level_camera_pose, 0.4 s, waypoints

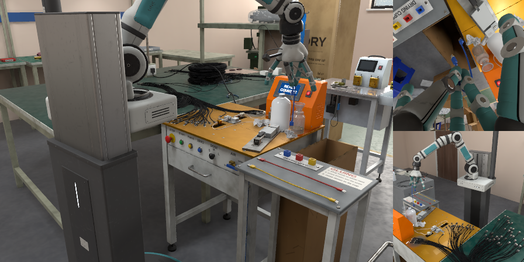R 350 237 1203, 16 97 20, 61 -26 75, 0, tips 0 -5 149, 89 -29 145, 6 5 150, -7 3 150, -90 -29 145. Base. Camera 1277, 0 33 94, 100 1 0
R587559551516597520561474575000t500500500i500500500m500500500r500500500l500500500 B500500500

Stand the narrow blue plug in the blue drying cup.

R592580538526593524568464564028t500530480m482477483r519480483l501500500
